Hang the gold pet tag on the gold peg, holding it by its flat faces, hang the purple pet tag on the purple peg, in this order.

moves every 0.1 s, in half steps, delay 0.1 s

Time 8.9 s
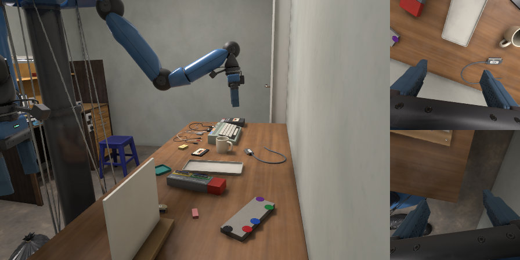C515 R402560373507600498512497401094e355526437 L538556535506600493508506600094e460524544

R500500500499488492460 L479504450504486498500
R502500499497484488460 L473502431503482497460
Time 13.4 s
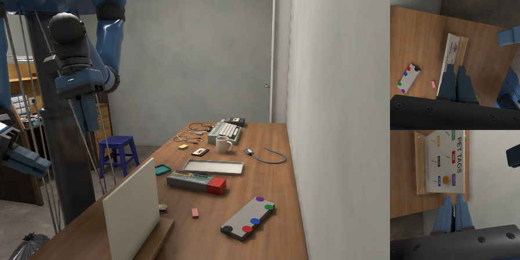C515 R413559382580558516558419500009e339542446 L435542394517596478405522523007e417518480

R500542500e499542503 L500542500e501544502
R498542501e499542503 L500542500e501544502
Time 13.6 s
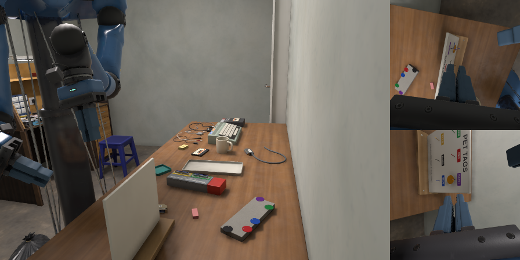C515 R413564381580558516558419500009e339547446 L435547394517596478405522523007e417523480

R498538501e500542500 L501540502e501542502
R500538500e500540500 L501538502e501542502
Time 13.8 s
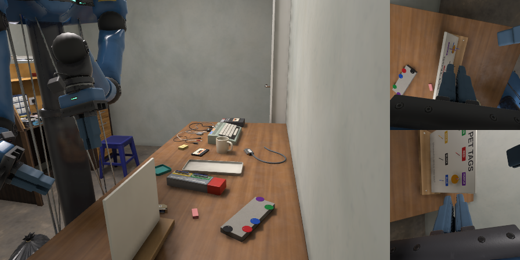C515 R413569382580558516558419500009e339552446 L435552394517596478405522523007e417528480

R501540502e500540500 L500540500e499542503
R501542502e501540502 L500542500e499542503
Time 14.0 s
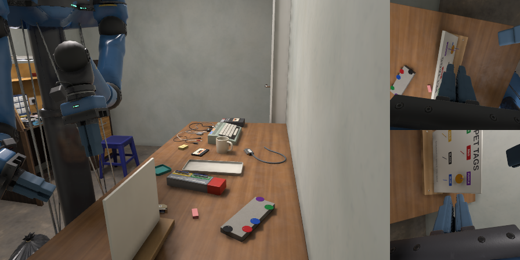C515 R412574381580558516558419500009e339556446 L435556395517596478405522523007e417532480

R500538500e500540500 L498538501e500540500
R500536500e500540500 L498536501e500540500
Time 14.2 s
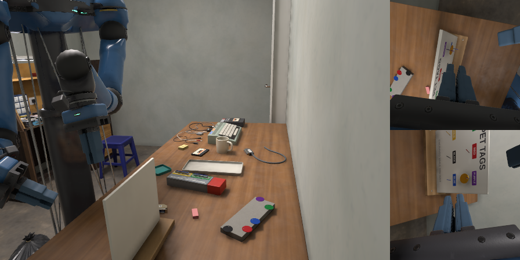C515 R413578382580558516558419500009e339561446 L435561394517596478405522523007e417537480

R500540500e500540500 L500540500e500542500
R500540500e500540500 L500540500e500542500
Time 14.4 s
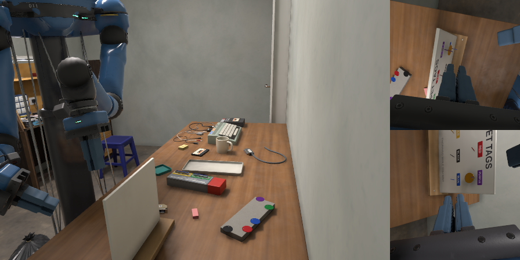C515 R413583382580558516558419500009e339565446 L435565395517596478405522523007e417541480

R500540500e500542500 L500542500e501542502
R500540500e500542500 L500540500e501542502
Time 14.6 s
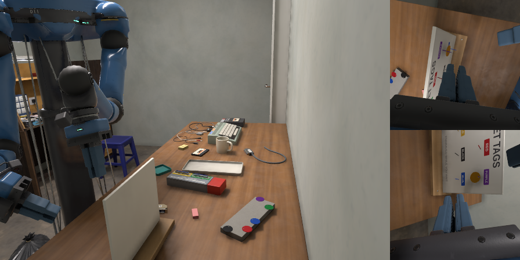C515 R413587382580558516558419500009e339570446 L435570395517596478405522523007e417546480

R500540500e500542500 L500538500e500542500
R500536500e500542500 L500534500e500542500
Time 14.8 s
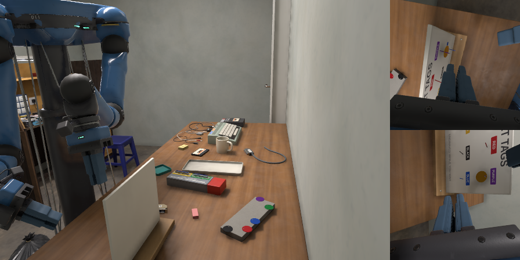C515 R413592382580558516558419500009e339575446 L435575394517596478405522523007e417550480

R500528500e502542499 L500528500e499540498
R500518500e500528500 L500518500e500526500
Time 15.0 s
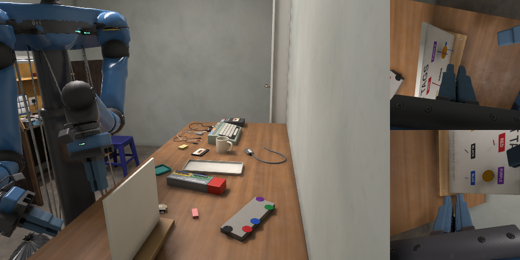C515 R413596381580558516558419500009e339579446 L435579394517596478405522523007e417555480

hold
R499500503
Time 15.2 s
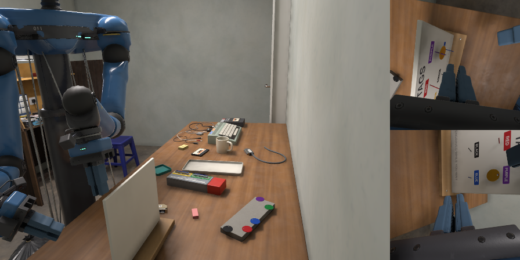C515 R413598381580558516558419500009e340583446 L435581394517596478405522523007e417558479

hold
L499502503
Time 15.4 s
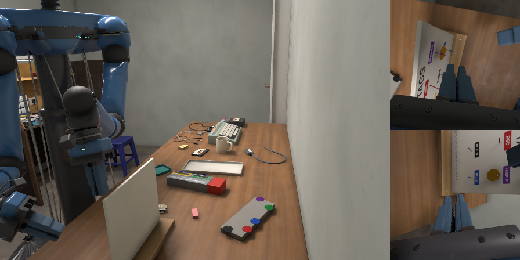C515 R413598381580558516558419500009e340583446 L435581394517596478405522523007e417558479

hold
L502502499
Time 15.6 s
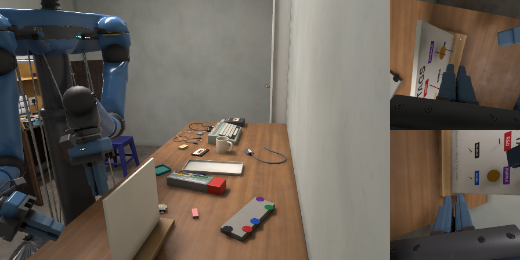C515 R413598382580558516558419500009e339583446 L435581395517596478405522523007e417558479

L514502498
R500500500 L527506496
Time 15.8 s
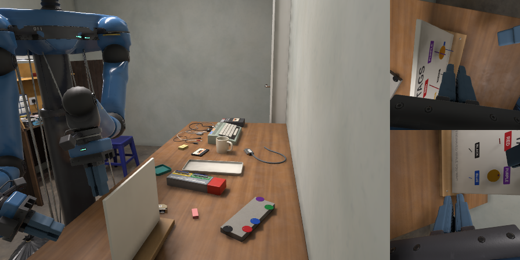C515 R413598382580558516558419500009e339583446 L435581394517596478405522523007e417558479

L537512494497500499500
L539518493
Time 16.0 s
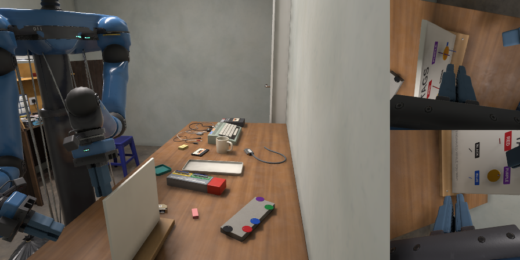C515 R412598382580558516558419500009e339583446 L438582394517596478405522523007e419558479

L531522497
L519520498
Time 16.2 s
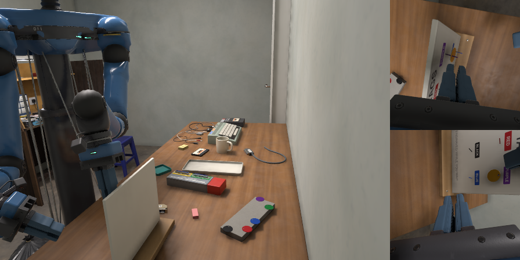C515 R413598382580558516558419500009e340583446 L442584393517596477405522523007e421558480

L508512499
L502504499
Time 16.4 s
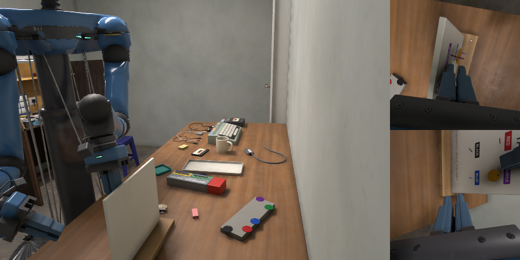C515 R413598382580558516558419500009e340583446 L445586393517596477405522523007e422558480

hold
hold
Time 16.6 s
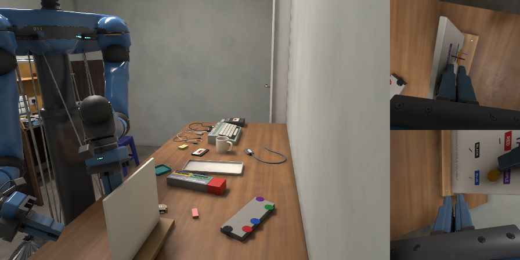C515 R413598382580558516558419500009e340583446 L445587393517596477405523523007e422558480

L499504498
L500508496
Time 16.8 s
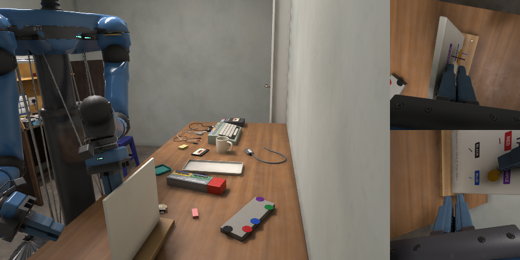C515 R413598382580558516558419500009e340583446 L445587393517596477405523523007e422558480

L499510494502500499500
L499512494
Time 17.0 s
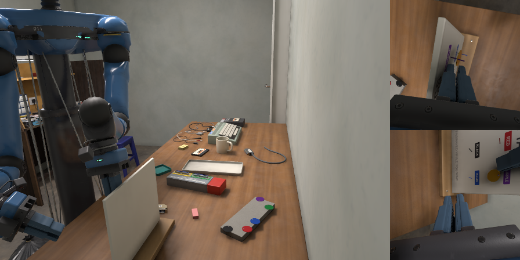C515 R413598382580558516558419500009e340583446 L445588392517596477405523523007e422558480

L499516494
L499514494
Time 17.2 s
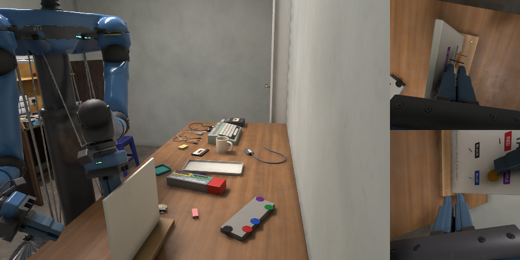C515 R412598382580558516558419500009e340583446 L445589392518596478405523523007e422557479

L500510496
hold
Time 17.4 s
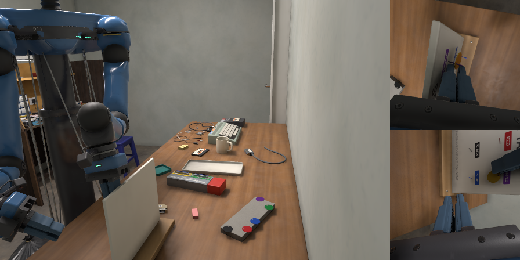C515 R412598382580558516558419500009e339583446 L444590391518596478405523523007e421557479

hold
hold
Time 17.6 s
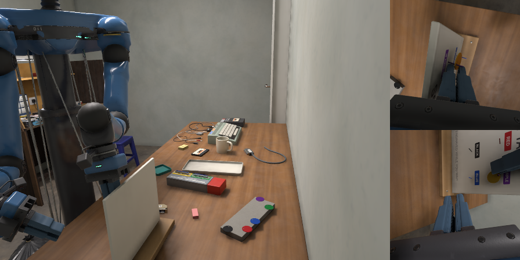C515 R413598382580558516558419500009e340583446 L444591391518596478405523523007e421557479

hold
hold
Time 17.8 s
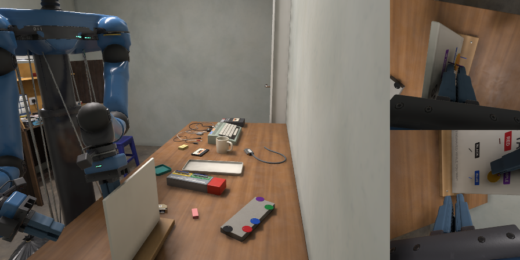C515 R412598382580558516558419500009e340583446 L444591391518596478405523523007e421557479

L500500500500500500497
hold
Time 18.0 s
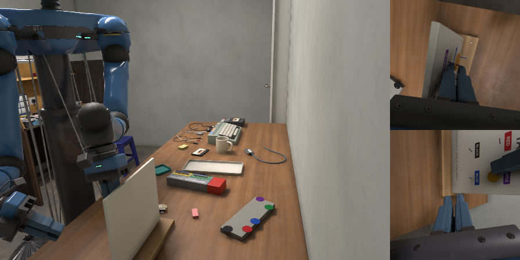C515 R412598382580558516558419500009e340583446 L444591391518596478405523523007e421557479

hold
hold
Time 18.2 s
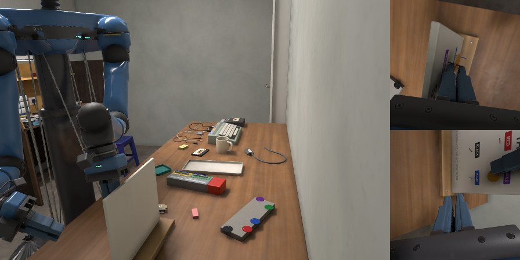C515 R413598382580558516558419500009e340583446 L444591391518596478405523523007e421557479

hold
L500500500498500501497
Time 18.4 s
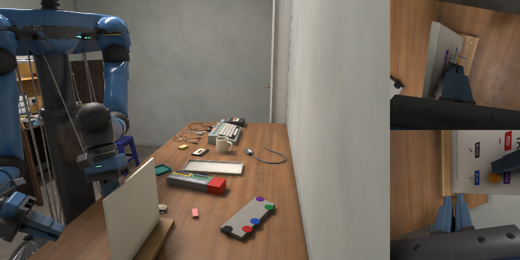C515 R413598382580558516558419500009e340583446 L445591391518596478405523523001e421557479

hold
L500500500500500500500
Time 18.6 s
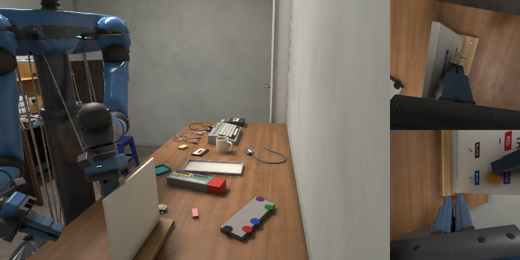C515 R413598382580558516558419500009e340583446 L445591391517596477405523523001e421557479

hold
hold
L493498503
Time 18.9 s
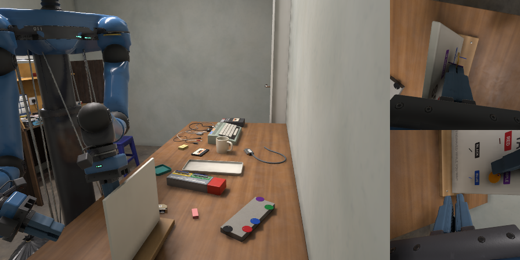C515 R413598382580558516558419500009e340583446 L445591391517596477405523523001e421557479

L485498505
L478496505
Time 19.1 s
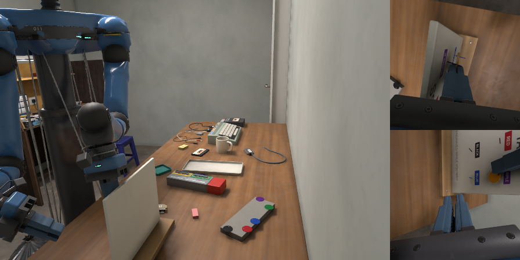C515 R413599382580558516558419500009e340583446 L444590391517596477405523523001e421558480

L476498509
L480506514493500503500
